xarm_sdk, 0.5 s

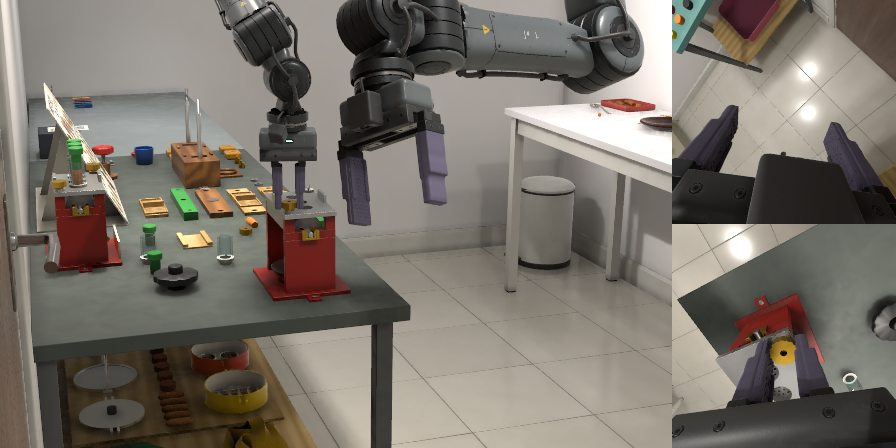R 309 -110 172, 0 0 -100, 87 -50 0, 25. L 527 493 327, 18 44 -88, 29 -88 -37, 94. Base. Camera 1137 1326 593, -52 -81 -27, -84 54 0
right.set_servo_cartesian([309.5, -109.6, 171.9, -179.9, -0.1, 60.0])
right.set_gripper_position(231)
left.set_servo_cartesian([526.9, 493.1, 327.3, -157.0, -16.5, 11.6])
left.set_gripper_position(850)
base.move(0.0, 0.0, 0.0)

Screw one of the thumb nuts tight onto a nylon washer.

right.set_servo_cartesian([310.1, -108.5, 171.8, -180.0, -0.1, -2.2])
right.set_gripper_position(0)
left.set_servo_cartesian([527.3, 492.7, 327.3, -157.0, -16.5, 11.6])
base.move(0.1, 0.0, 0.0)
